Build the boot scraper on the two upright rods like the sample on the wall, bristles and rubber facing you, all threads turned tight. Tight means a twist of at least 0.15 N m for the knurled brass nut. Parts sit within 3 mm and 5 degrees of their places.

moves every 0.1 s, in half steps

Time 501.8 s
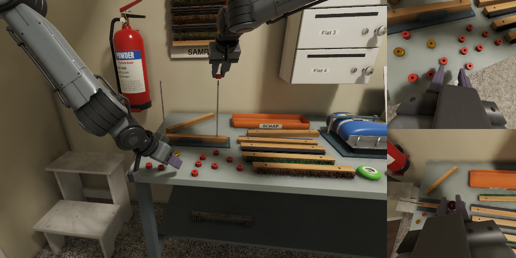C524 R520526439492574567599500512021e586462346 L481585384541575552579499438036e410474365

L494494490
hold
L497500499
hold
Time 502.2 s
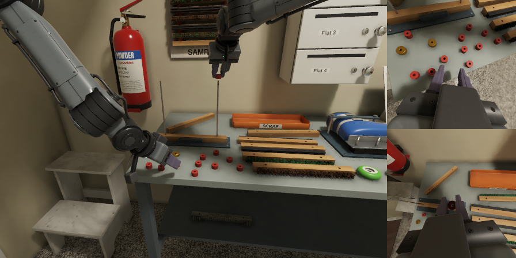C524 R520526439492574567599500512021e586462346 L480584383541575553579500438036e410473364

hold
L521500496500510500500
L545500496500522500500
L559498497500528500500
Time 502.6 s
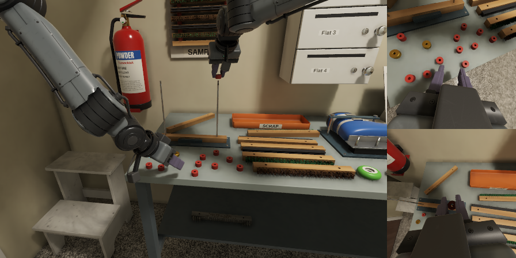C524 R520526438492574567599500512021e586462346 L485584382545575549574500432036e410474365

L558498495498528501500
L545498494498520501500
L528500497500512500500
L518502499501508497500
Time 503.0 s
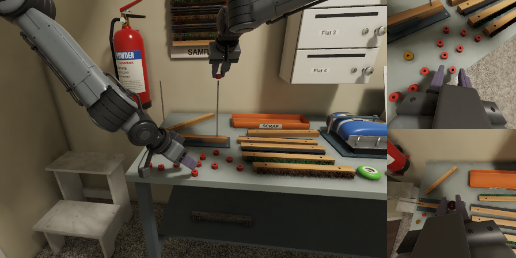C524 R521526438492574567599500512021e586462346 L495584381552575541562500422036e412476369

L510502501501506497500
hold
hold
hold
hold
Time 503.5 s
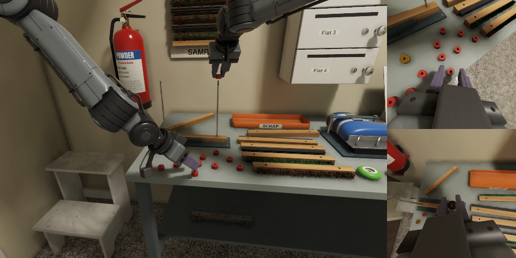C524 R520526438492574567599500512021e586462346 L496584381554574540560500420036e412476370

L508510505
L514522508
L516528511
L511530510
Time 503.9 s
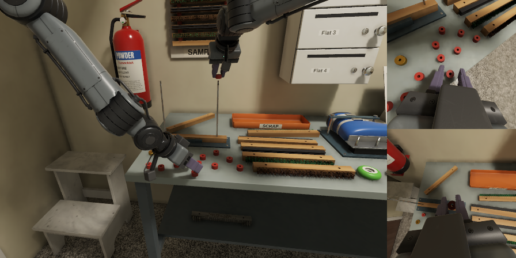C524 R521526438492574567599500512021e586462346 L498588383554574540560500420036e418477371

L506528506
L503522501
L500512500
hold
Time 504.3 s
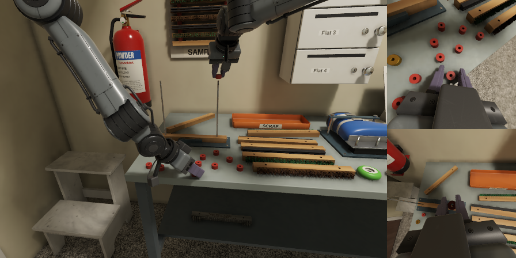C524 R521526438492574567599500512021e586462346 L499593383554574540560500420036e425478372

hold
L500500500500500500476
hold
hold
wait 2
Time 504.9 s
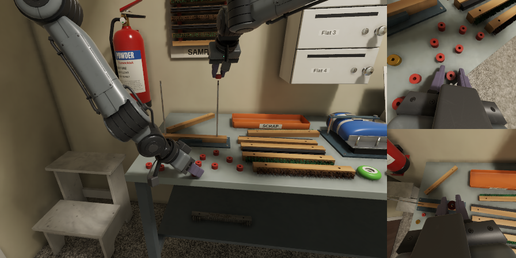C524 R520526438492574567599500512021e586462346 L499593383554574540560500420025e425478372

hold
hold
hold
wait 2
L498480501500500500490
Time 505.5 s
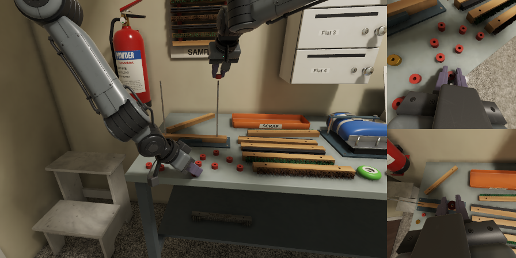C524 R521526438492574567599500512021e586462346 L499593383554574540560500420020e425478372

L497458507500498500500
L483440522501496502500e415496507
L473426544500496500500
L463418562500494500500
